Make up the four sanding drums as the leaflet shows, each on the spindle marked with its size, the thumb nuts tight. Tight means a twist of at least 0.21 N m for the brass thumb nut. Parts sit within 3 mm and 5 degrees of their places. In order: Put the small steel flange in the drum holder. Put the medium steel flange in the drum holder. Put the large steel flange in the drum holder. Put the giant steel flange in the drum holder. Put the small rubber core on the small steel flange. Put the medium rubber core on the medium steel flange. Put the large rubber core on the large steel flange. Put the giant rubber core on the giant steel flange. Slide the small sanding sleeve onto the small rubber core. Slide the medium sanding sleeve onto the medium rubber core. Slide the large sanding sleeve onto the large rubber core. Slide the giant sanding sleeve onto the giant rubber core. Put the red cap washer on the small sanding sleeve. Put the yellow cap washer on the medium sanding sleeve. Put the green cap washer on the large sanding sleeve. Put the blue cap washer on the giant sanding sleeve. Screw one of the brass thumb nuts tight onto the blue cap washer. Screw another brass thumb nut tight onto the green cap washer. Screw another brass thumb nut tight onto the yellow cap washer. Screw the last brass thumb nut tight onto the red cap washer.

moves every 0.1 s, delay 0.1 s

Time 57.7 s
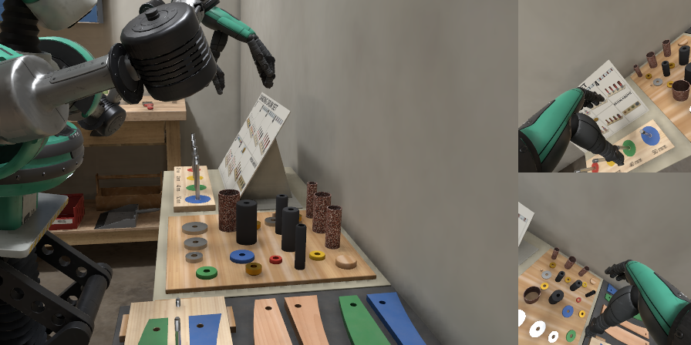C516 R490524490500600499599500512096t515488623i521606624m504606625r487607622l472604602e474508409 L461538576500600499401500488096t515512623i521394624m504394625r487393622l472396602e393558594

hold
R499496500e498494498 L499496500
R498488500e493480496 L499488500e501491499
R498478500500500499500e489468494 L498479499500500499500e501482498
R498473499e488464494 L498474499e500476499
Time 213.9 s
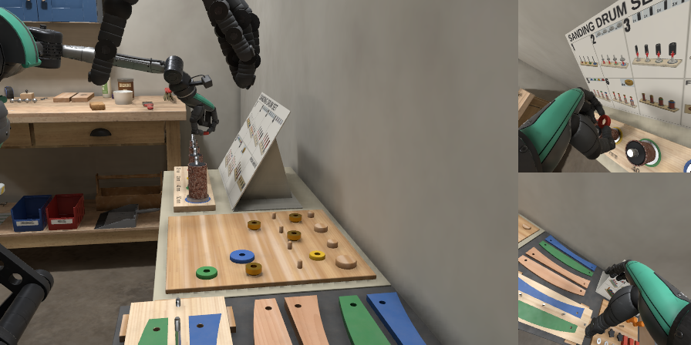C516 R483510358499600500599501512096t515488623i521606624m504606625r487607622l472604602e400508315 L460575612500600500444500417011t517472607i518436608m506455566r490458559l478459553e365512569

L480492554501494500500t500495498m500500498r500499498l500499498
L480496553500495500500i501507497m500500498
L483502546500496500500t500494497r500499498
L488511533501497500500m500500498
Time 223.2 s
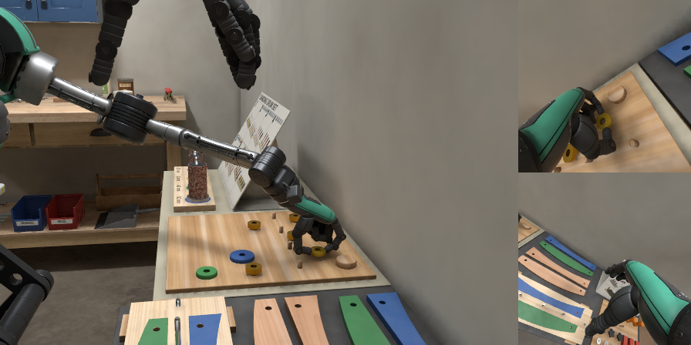C516 R483510357499600500599501512096t515488623i521606624m504606625r487607622l472604602e400508315 L531613485500600500404500472015t517475606i517432608m506456565r491459558l479461553e432547515

L484474523m500499498r499499499l500499499
L476476535
L471480542
L469483545r500499499l500499499e471492548
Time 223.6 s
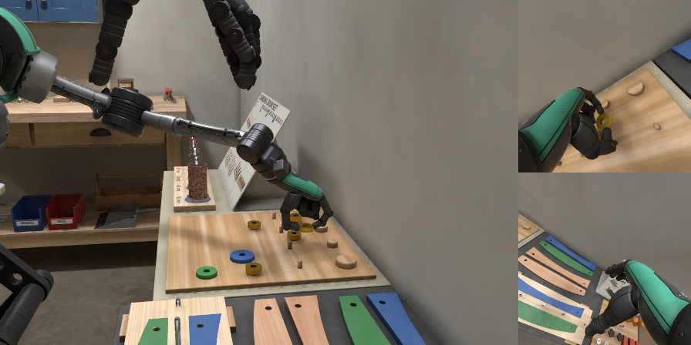C516 R483510357499600500599501512096t515488623i521606624m504606625r487607622l472604602e400508315 L524603496501600500404501472016t517475606i517432608m506455563r490458557l479460552e427546528

L469485545499501501500
L469487546
L469488546
L469488547
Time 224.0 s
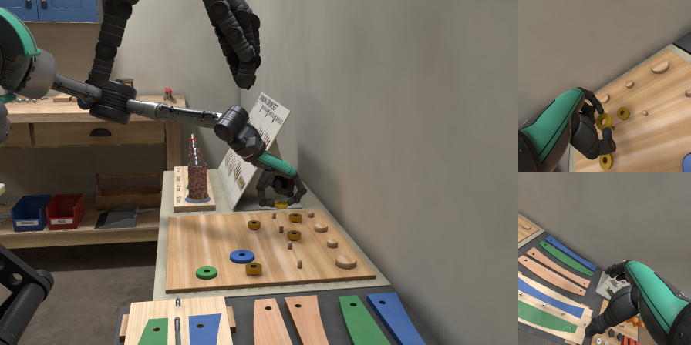C516 R483510358499600500599501512096t515488623i521606624m504606625r487607622l472604602e400508315 L513597512501600500404501473016t517475606i517432608m506455563r490458556l478459551e414543547

L469488547
L469488547500500502500
L470487547
L470488547
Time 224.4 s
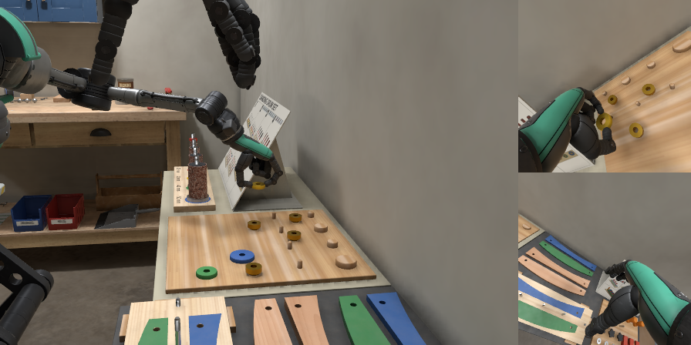C516 R483510358499600500599501512096t515488623i521606624m504606625r487607622l472604602e400508315 L499591533500600500404500473016t517475606i517432608m506455563r490458556l478459551e399537559

L471487547
L472488547499501501500
L472487548
L472488548
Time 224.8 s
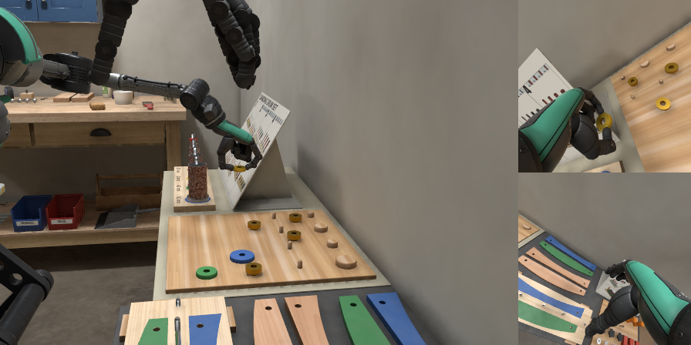C516 R483510358499600500599501512096t515488623i521606624m504606625r487607622l472604602e400508315 L488586553500600500404500474016t517475606i517432608m506455563r490458556l478459551e384528567

L473487548
L474488548
L474487549
L474487549
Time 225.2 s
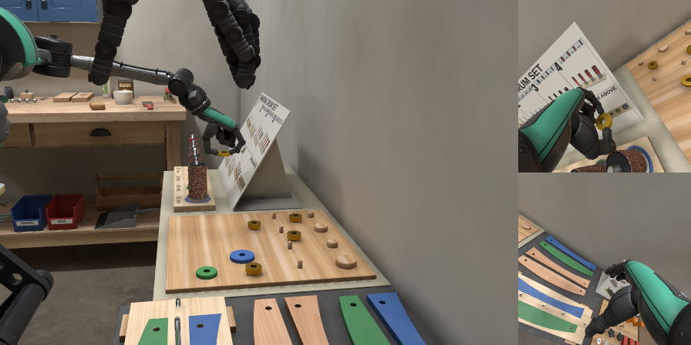C516 R483510358499600500599501512096t515488623i521606624m504606625r487607622l472604602e400508315 L477581572500600500403500474016t517475606i517432608m506455563r490458556l478459551e371518569

L475487549
L475488549499501500500
L475488549
L475488549e490495499
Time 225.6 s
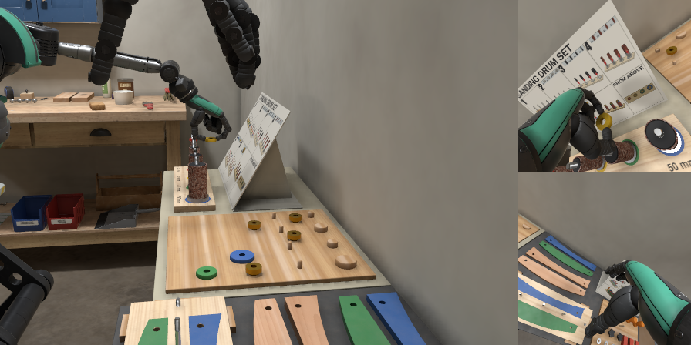C516 R483510358499600500599501512096t515488623i521606624m504606625r487607622l472604602e400508315 L467575593500600500403500475016t517475606i517432608m506455563r490458556l478459551e363510569

L475490549
L476493548
L477498545
L483506533
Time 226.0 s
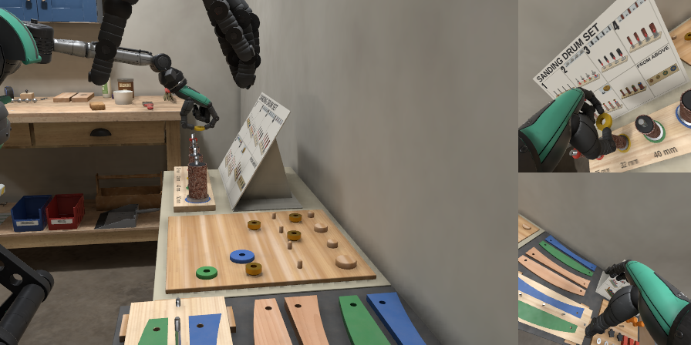C516 R483510358499600500599501512096t515488623i521606624m504606625r487607622l472604602e400509315 L457572613500600500403500475016t517475606i517432608m506455563r490458556l478459551e360509569

L489513520
L495511509
L499504503
hold
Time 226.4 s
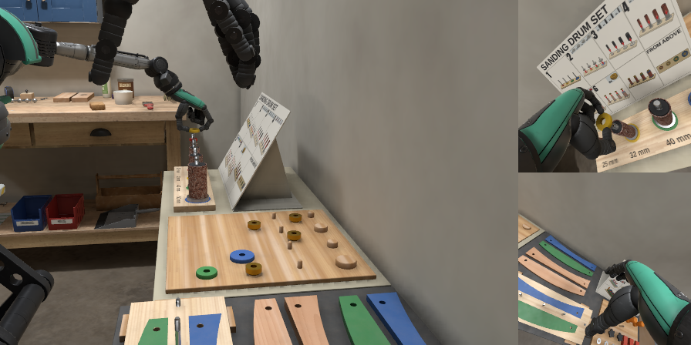C516 R483510358499600500599501512096t515488623i521606624m504606625r487607622l472604602e400509315 L453576621500600500403500475016t517475606i517432608m506455563r490458556l478459551e361510569

hold
L499506500499500499500
L499513501497500497500
L499514501
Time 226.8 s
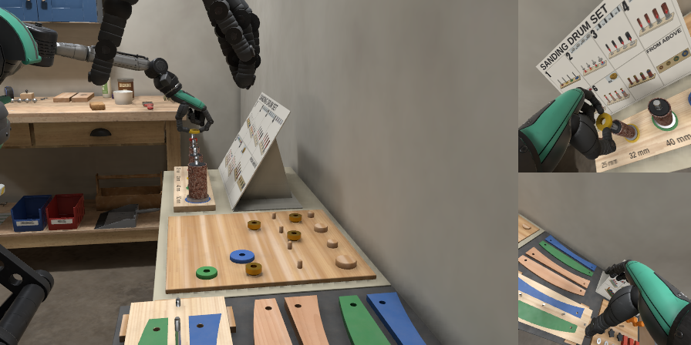C516 R483510357499600500599501512096t515488623i521606624m504606625r487607622l472604602e400509315 L453577620501600499403501475016t517475606i517432608m506455563r490458556l478459551e362511569

L499511500
L499508500
L500506499
L501507500
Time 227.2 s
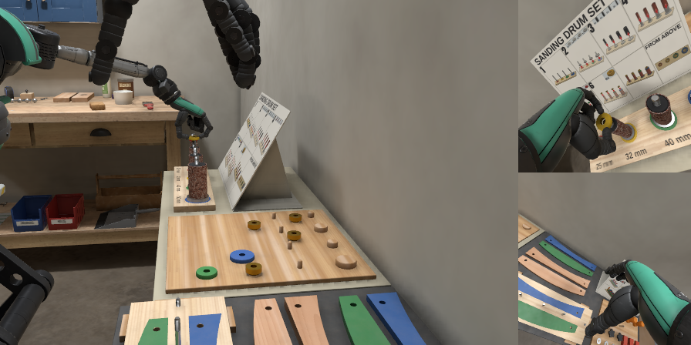C516 R483510358499600500599501512096t515488623i521606624m504606625r487607622l472604602e400509315 L452582621503600497403502474016t517475606i517432608m506455563r490458556l478459551e362512569

L500510500
L500512500
L500512500t501496499i501505498r500499500
L500508500t500499500i500502500r500499500
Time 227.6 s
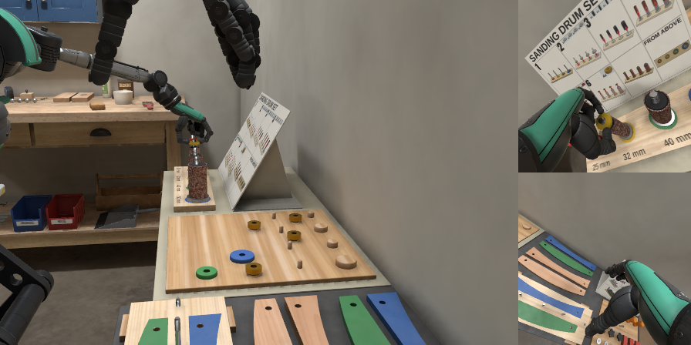C516 R483510358499600500599501512096t515488623i521606624m504606625r487607622l472604602e400509315 L452586621503600497403502474016t517475606i517432608m506455563r490458556l478459551e363513569

Lt500501500i500499500r500501500
L500501500i500498500r500501500
Lt500503500i500498500
Lt499503500i499497500
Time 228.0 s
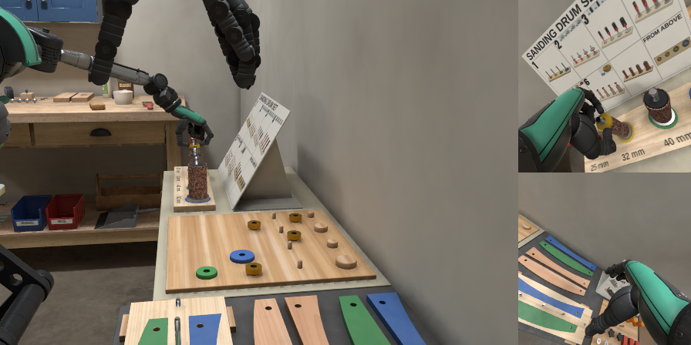C516 R483510358499600500599501512096t515488623i521606624m504606625r487607622l472604602e400509315 L452588621503600497403502474017t517476607i517431608m506455563r490458556l478459551e364514569

Lt499504500i499497500
L500497499t499502500m500501505r500502502l501502502
L500487498t499504500i499495500m500500506r500501506l500502505
L500476494m500500506r500501506l500501504
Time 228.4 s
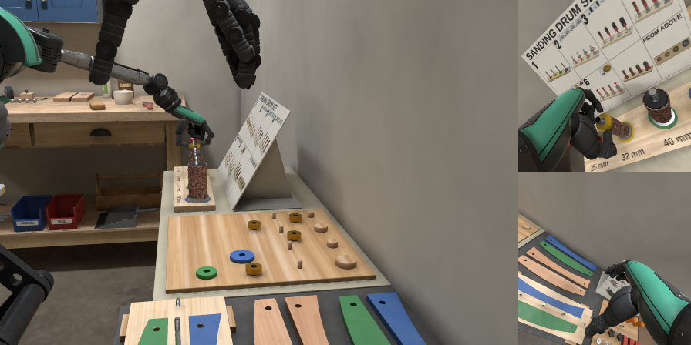C516 R483510358499600500599501512096t515488623i521606624m504606625r487607622l472604602e400509315 L452588621503600497403502474022t516479607i517428608m506456564r490459557l478459551e364514569

L502472480t500503500m500500506l500500503
L505475464m500501505r500500502
L507485452r500500502l500500502
L508495446m500500502
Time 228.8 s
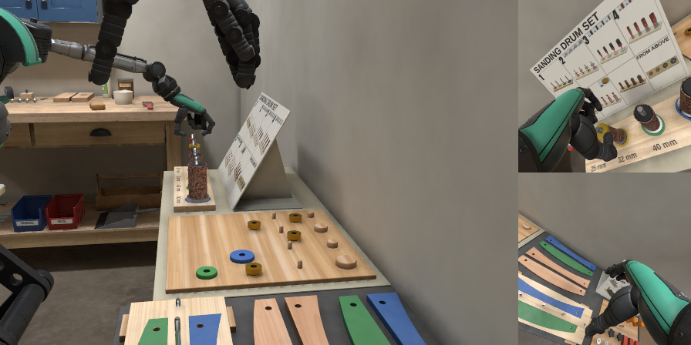C516 R483510358499600500599501512096t515488623i521606624m504606625r487607622l472604602e400509315 L454578613503600498403502474028t516483607i516424608m506456572r490460562l478461556e358508569

L509502444r500500502
L509506445r500500502l501500502e494494498
L509508445
L510508445500500500500
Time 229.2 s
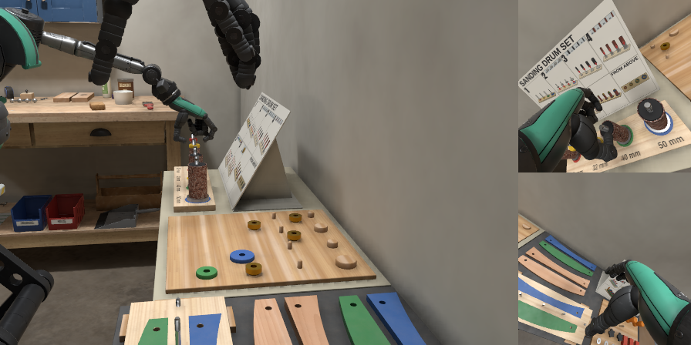C516 R483510358499600500599501512096t515488623i521606624m504606625r487607622l472604602e400509315 L457578588503600498403502475028t516483607i516424608m506456574r490460565l479461558e354503567

L509508445l500500501
L509508445
L509509445500500501500
L510509445
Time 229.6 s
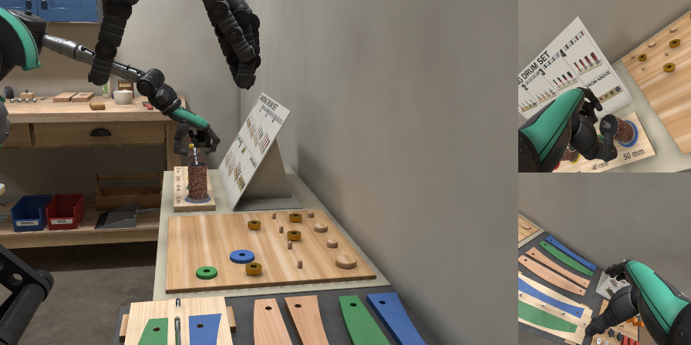C516 R483510358499600500599501512096t515488623i521606624m504606625r487607622l472604602e400508315 L461581568502600498403502475028t516483607i516424608m506456574r490460566l479461559e356504568

L510508445
L509508445501500500500
L509508445
L509508445
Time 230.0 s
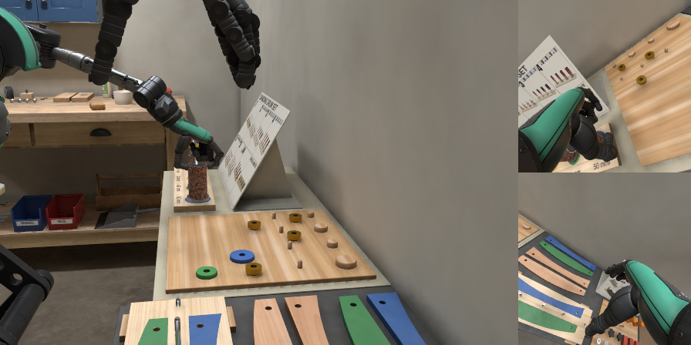C516 R483510358499600500599501512096t515488623i521606624m504606625r487607622l472604602e400508315 L464585545501600498403501475028t516483607i516424608m506456574r490460566l479461559e363511569

L509508445
L509509445
L509509444501501500500e539535490
L509508445e541535485
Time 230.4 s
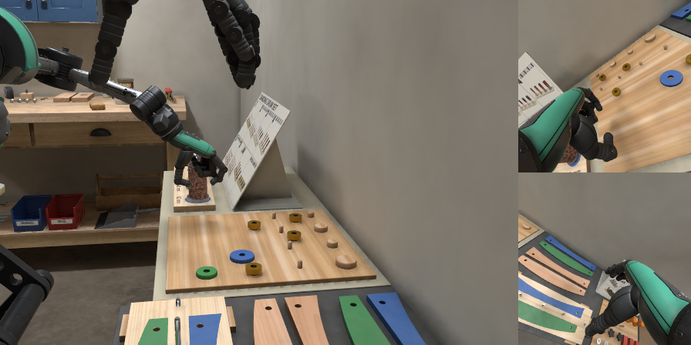C516 R483510358499600500599501512096t515488623i521606624m504606625r487607622l472604602e400508315 L468588522501600498403501475028t516483607i516424608m506456574r490460566l479461559e376525568

L510507445e541535480
L509509445e541536475
L509509445e540533471
L508510445e539531467
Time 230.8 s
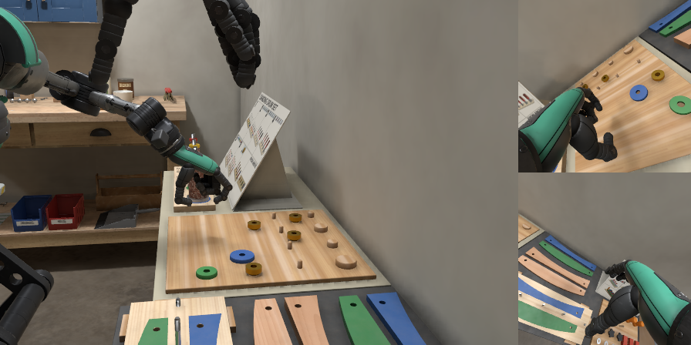C516 R483510358499600499599501512096t515488623i521606624m504606625r487607622l472604602e400508315 L472592497501600499403500475028t516483607i516424608m506456574r490460566l479461559e393540561

L509512445501501500500e537527463
L508516447e533525461
L508521452e527522462
L506526459e519520465
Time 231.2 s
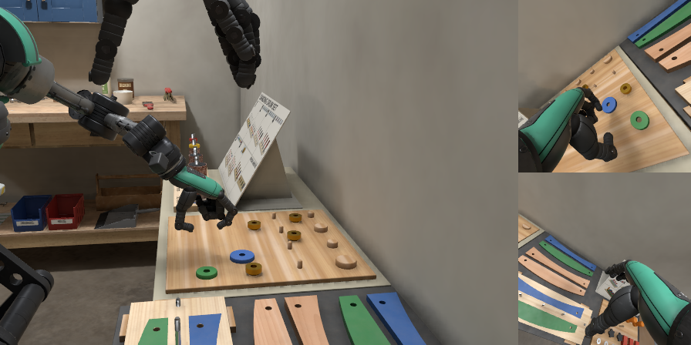C516 R483510358499600500599501512096t515488623i521606624m504606625r487607622l472604602e400508315 L476598475500600500403500476028t516483607i516424608m506456574r490460566l479461559e408551546

L504528473e509515476
L502527487
L500518497
hold
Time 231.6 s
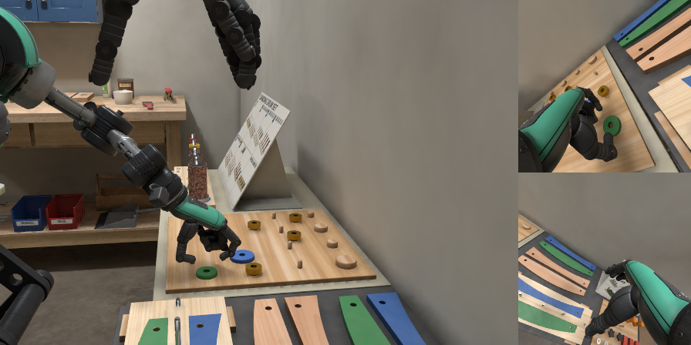C516 R483510357499600500599501512096t515488623i521606624m504606625r487607622l472604602e400508315 L477608465500600500403500476028t516483607i516424608m506456574r490460566l479461559e413558535

hold
hold
L500505500
L500511500
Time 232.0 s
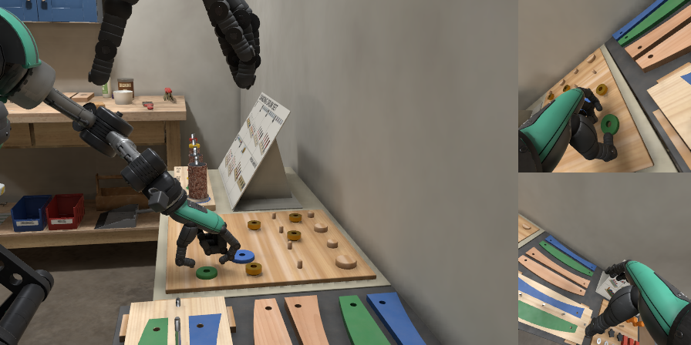C516 R483510358499600500599501512096t515488623i521606624m504606625r487607622l472604602e400508315 L477610465500600500403500476028t516483607i516424608m506456574r490460566l479461559e412558535

L499512500
L499510500
hold
L500502500t500497500i500503500
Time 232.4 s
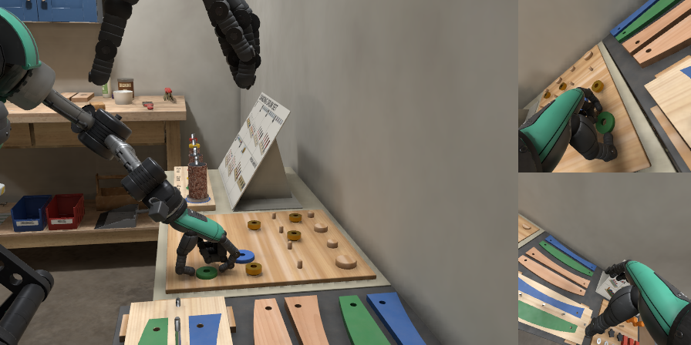C516 R483510358499600500599501512096t515488623i521606624m504606625r487607622l472604602e400508315 L477615465500600500403500476028t516483607i516424608m506456574r490460566l479461559e412560535

Lt501495500i501505500
L500501500i501505500
Lt501496500i501505500
L500502500t500501499i500501499
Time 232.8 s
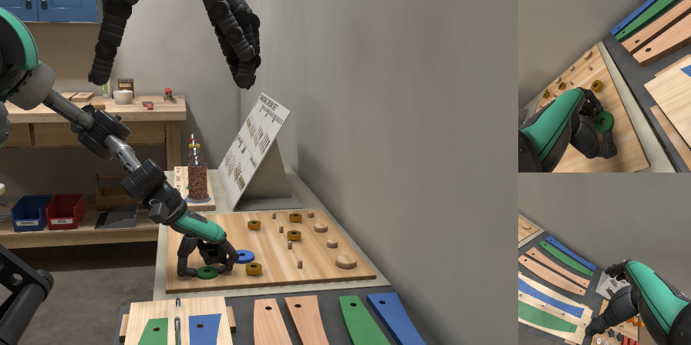C516 R483510357499600500599501512096t515488623i521606624m504606625r487607622l472604602e400508315 L477615465500600500403500476022t517480607i517428608m506456574r490460566l479461559e411560535

Lt499498499i500503498m500500498r500500499l500500499
Lt500496499i501505498m500500497r500500497l501500497
Lt500495499m500500497
Lt501494499i501507499m500500497r500500497
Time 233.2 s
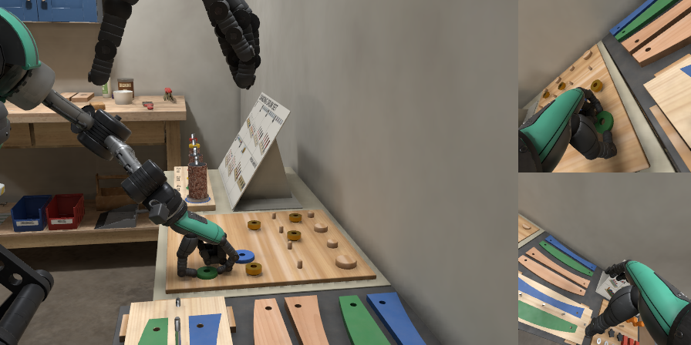C516 R483510357499600500599501512096t515488623i521606624m504606625r487607622l472604602e400508315 L477615465500600500403500476022t516479606i517428607m506456572r490460564l479461558e411560534

Lm500500497r500500497l500500498
L500500501m500500497l500500498
L500499501m500500497r500500497l500500498
L500497500m500500497r500500497l500499498
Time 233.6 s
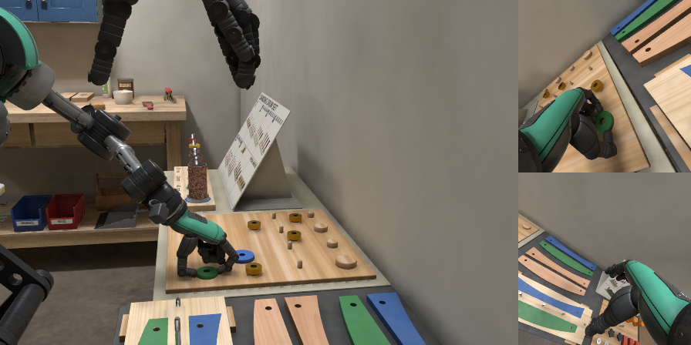C516 R483510357499600500599501512096t515488623i521606624m504606625r487607622l472604602e400508315 L477615465500600500403500476022t517479607i517429608m506456568r491460561l479461555e411560535

L500494501t500495498i501506498m500500497l500499498
L500489503t499497499i500504499m500500497r499499498l500499498
L499485509i500503499m500499499l500499499
L496482520r499498500
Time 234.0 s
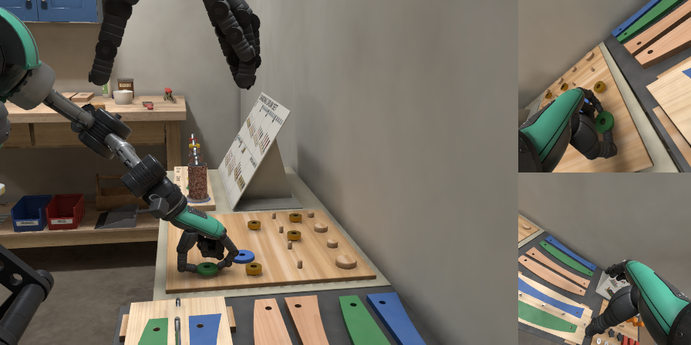C516 R483510357499600500599501512096t515488623i521606624m504606625r487607622l472604602e400508315 L477612466500600500403500476022t517479607i517429608m506456565r490459558l479459553e411559535

L494481533t500498499m500500502r500499501l500500501e488483528
L493480544e481478535
L492480549500500501500t501497499i501504499e475475537
L491481552e471473536
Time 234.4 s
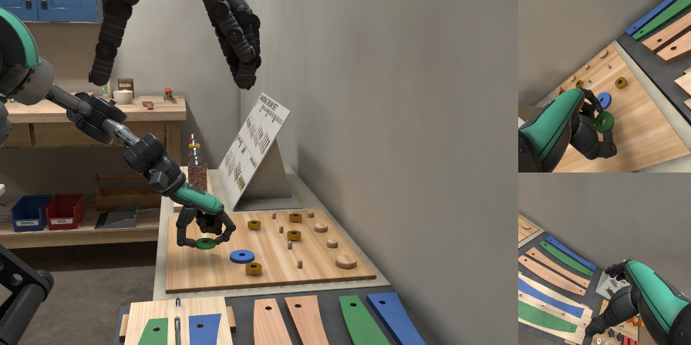C516 R483510358499600500599501512096t515488623i521606624m504606625r487607622l472604602e400509315 L475604480501600500403501476022t517479607i517428608m506456566r490458559l478459553e406553546

L492482552t500498499e468471534
L492483552e466469530
L492483552i500503499e465466527
L491484552500499501500r500500501
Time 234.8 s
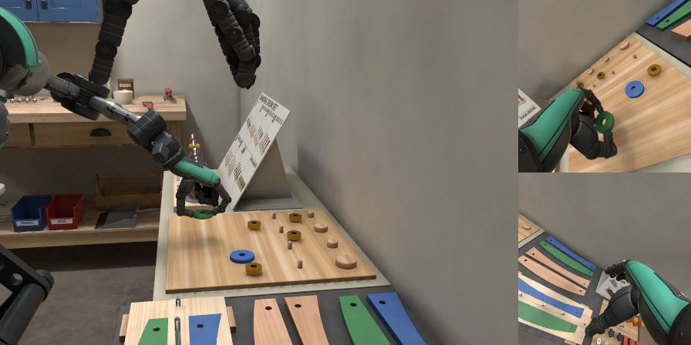C516 R483510358499600500599501512096t515488623i521606624m504606625r487607622l472604602e400508315 L471597501500600500403500476022t517479607i517428608m506456566r490458559l478459553e393542560

L491484552
L491483552
L492483552
L492483552
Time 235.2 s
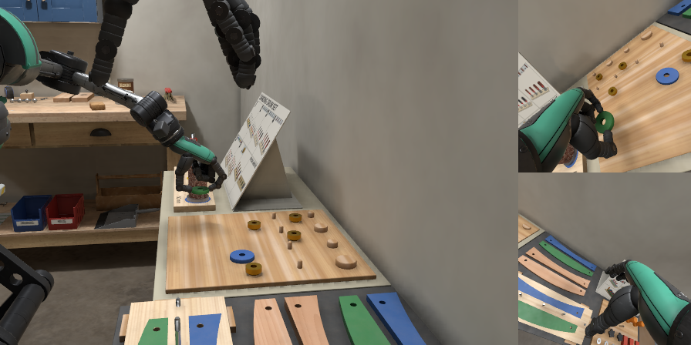C516 R483510358499600500599501512096t515488623i521606624m504606625r487607622l472604602e400509315 L468591520500600500403500476022t517479607i517428608m506456566r490458560l478459553e379527568

L492484552
L491484552
L491484552i501504499
L491483552499500500500t500497499r500500499
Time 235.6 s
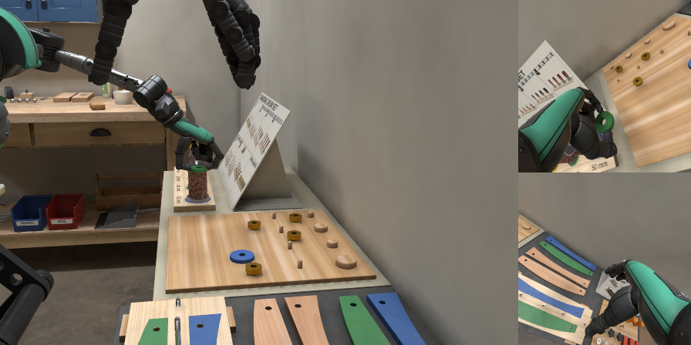C516 R483510358499600500599501512096t515488623i521606624m504606625r487607622l472604602e400509315 L465583544500600501403500476022t517479607i517428608m506456566r490458560l478459553e365514569

L492483552t500496498i501505498m500500499l501500499
L492483553t499497499m500499498r500499498
L492484552t499496498l500499499e486489496
L491484552i501506498m500499498r500499498l500499499e489494497
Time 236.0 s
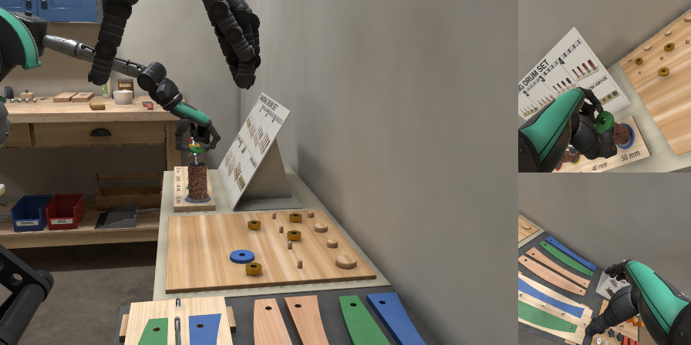C516 R483510358499600500599501512096t515488623i521606624m504606625r487607622l472604602e400509315 L462577563500600500403500476022t517479607i517428608m506456565r490458559l479459553e357504568

L491486552t500495498l500499499
L492489552500500501500t501494498i501507498
L492494548m500500499r500500499l500500499
L495503536t500494498
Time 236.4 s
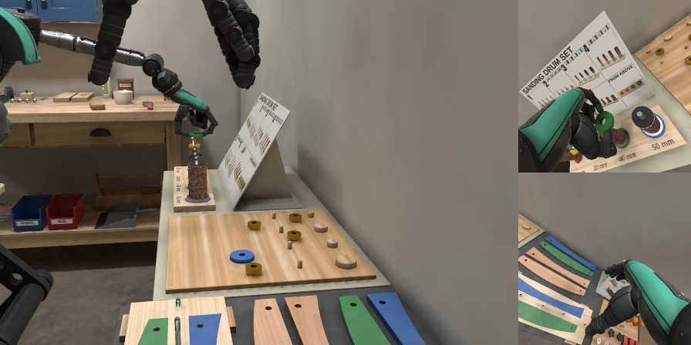C516 R483510358499600500599501512096t515488623i521606624m504606625r487607622l472604602e400508315 L458572585500600500403500476022t517479607i517428608m506455564r490457557l478458552e353502567

L497511522
L498511510
hold
Lt500496498i500505498
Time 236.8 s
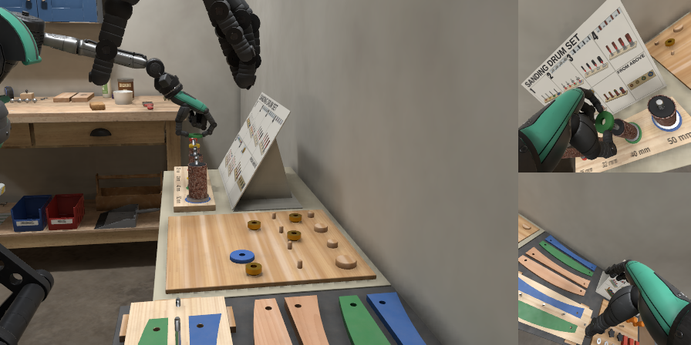C516 R483510358499600500599501512096t515488623i521606624m504606625r487607622l472604602e400508315 L457574596500600500403500476022t517479607i517428608m506455563r490457556l478458551e355504567

Lt500498499i500503499m500500501l501500501
L500501499m500501502r500500502l501501502
L500507500502500498500m500501503
L500513500503500497500r500501502l500501502
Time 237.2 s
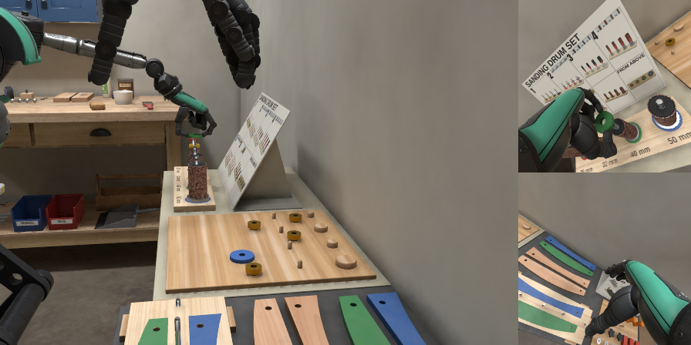C516 R483510358499600500599501512096t515488623i521606624m504606625r487607622l472604602e400508315 L457575595500600500403500476022t517479607i517428608m506455564r490458557l479459552e355504567

L499515500
L500513500501500499500
L500510500501500499500
L500508500
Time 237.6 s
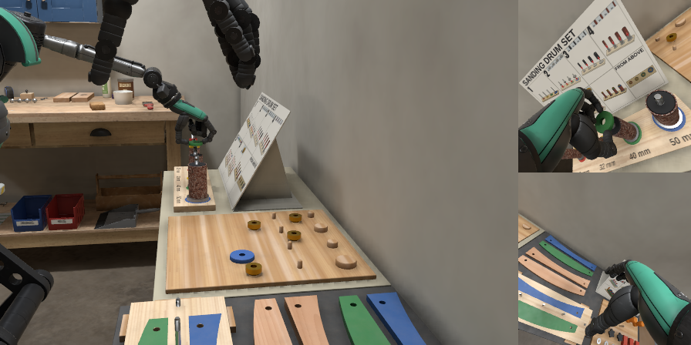C516 R483510358499600500599501512096t515488623i521606624m504606625r487607622l472604602e400508315 L457580596503600503403503476022t517479607i517428608m506456566r490458559l478460553e355504568

L500508500
L500510500
L500512500
L500512500t500499499m500500501
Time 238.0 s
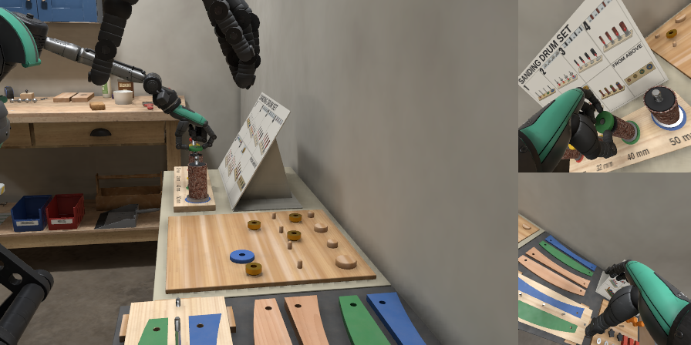C516 R483510358499600500599501512096t515488623i521606624m504606625r487607622l472604602e400508315 L457584596503600504403504476022t517479607i517428608m506456566r490458559l478460553e356505568

L500508500t500499500i500501500
L500504500t500501500i500499500m500500499
Lt500502500i500498500m500500499
Lt500502500i500498500
